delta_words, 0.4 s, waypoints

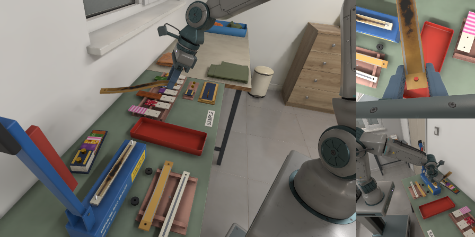R -4 326 641, -35 94 -4, -10 0 100, 31. Base. Camera 609, 4 59 80, 100 -7 0

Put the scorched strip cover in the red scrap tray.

R right 52 down 153 away 4 cw 20 close 4 B500500500
